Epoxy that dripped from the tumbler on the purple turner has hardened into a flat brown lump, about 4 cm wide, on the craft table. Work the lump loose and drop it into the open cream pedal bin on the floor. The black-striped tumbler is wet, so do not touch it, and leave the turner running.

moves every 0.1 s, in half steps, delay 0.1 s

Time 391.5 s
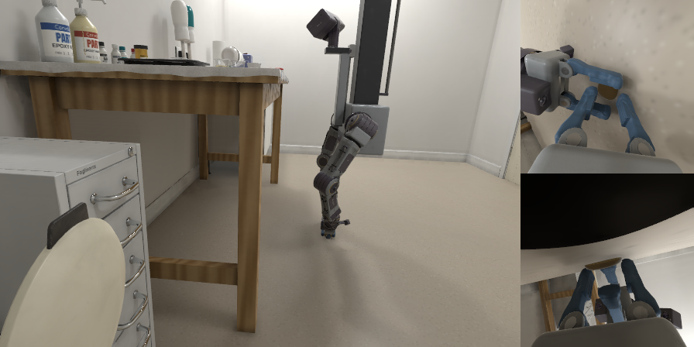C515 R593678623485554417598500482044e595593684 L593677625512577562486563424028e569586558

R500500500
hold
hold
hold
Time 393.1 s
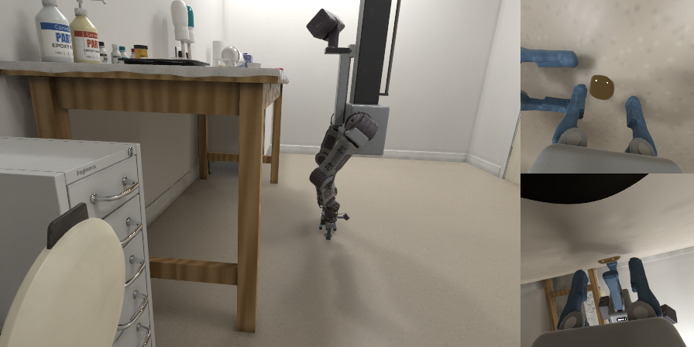C515 R596677638485555418598500482059e595591693 L593678625505597523483524404056e566585570

R506498525 L502504505464500507500
L502502501472500504500
L501502498479500502500
L501500498
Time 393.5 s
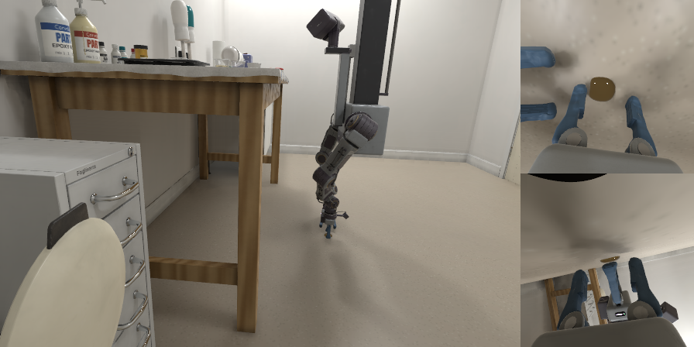C515 R597676642485555418598500482059e596590695 L594679626501600503482503402056e572586581

hold
hold
L502500501
hold
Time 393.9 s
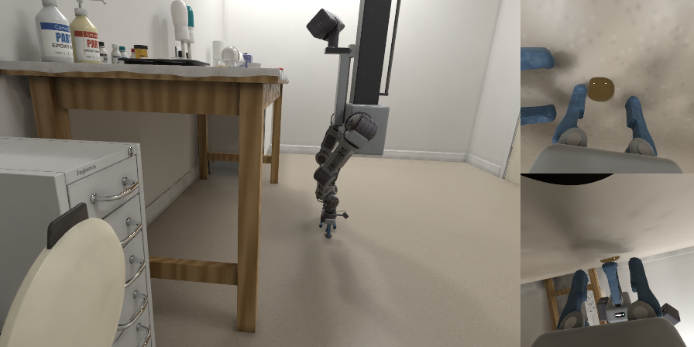C515 R597676642485554418598500482059e596590695 L594679626501600500482500402056e573586584

hold
hold
hold
hold
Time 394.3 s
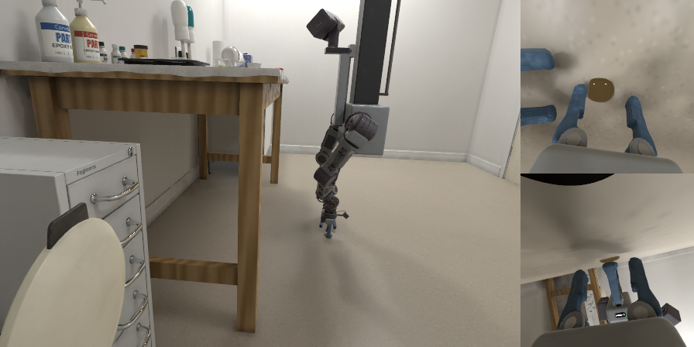C515 R597676642485554418598500482059e596590695 L594679626501600500482500402056e573586584

hold
hold
hold
hold
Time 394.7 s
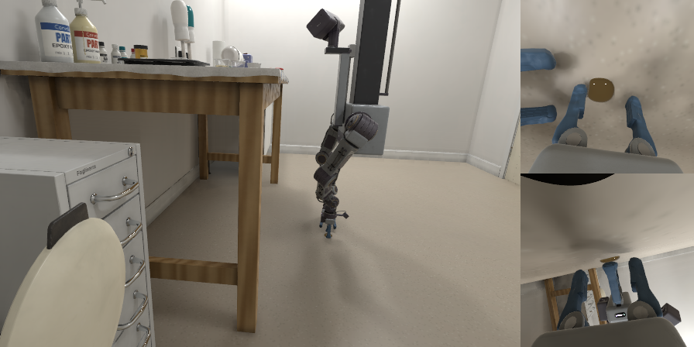C515 R597676642485554418598500482059e596590695 L594679626501600500482500402056e573586584

hold
hold
hold
hold
